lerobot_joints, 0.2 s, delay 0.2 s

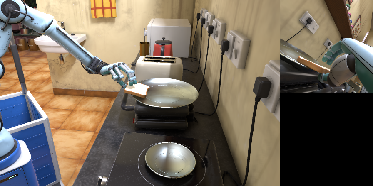R joints -87 17 4 117 82 -84 -42, 535 565 956, 80 8 -59, 59 7 81, 35, tips 18 29 148, 28 82 149, 7 82 149, -12 47 79, -25 47 71. Camera 1283 50 1362, -71 55 -44, 61 79 0
{"j1.pos": -86.5, "j2.pos": 16.9, "j3.pos": 4.5, "j4.pos": 116.5, "j5.pos": 82.4, "j6.pos": -84.2, "j7.pos": -42.1, "grip.pos": 31, "thumb_x.pos": 17.8, "thumb_y.pos": 29.4, "thumb_z.pos": 148.2, "index_x.pos": 28.3, "index_y.pos": 82.2, "index_z.pos": 149.4, "middle_x.pos": 7.2, "middle_y.pos": 82.2, "middle_z.pos": 148.8, "ring_x.pos": -11.5, "ring_y.pos": 47.5, "ring_z.pos": 79.0, "little_x.pos": -25.1, "little_y.pos": 46.7, "little_z.pos": 71.3}

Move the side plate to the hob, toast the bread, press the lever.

{"j1.pos": -86.3, "j2.pos": 17.1, "j3.pos": 4.5, "j4.pos": 116.2, "j5.pos": 82.0, "j6.pos": -84.2, "j7.pos": -41.9, "grip.pos": 31, "thumb_x.pos": 17.6, "thumb_y.pos": 29.2, "thumb_z.pos": 148.3, "index_x.pos": 28.3, "index_y.pos": 81.5, "index_z.pos": 149.4, "middle_x.pos": 7.2, "middle_y.pos": 82.2, "middle_z.pos": 149.3, "ring_x.pos": -11.6, "ring_y.pos": 47.5, "ring_z.pos": 79.1, "little_x.pos": -25.2, "little_y.pos": 46.8, "little_z.pos": 70.8}
